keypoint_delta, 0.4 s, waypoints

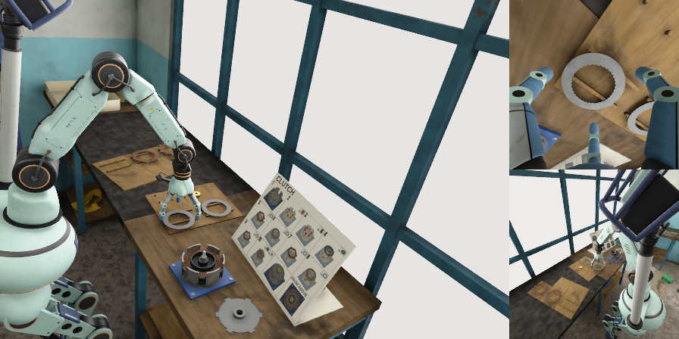R -155 867 1199, 0 100 0, 74 0 67, 131, tips 0 -74 147, 64 37 147, -64 37 146. Base. Camera 922, 7 48 88, 99 -15 0

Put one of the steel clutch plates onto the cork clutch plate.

R501536499496501497502501503t500500500i500500500m500500500 B500500500
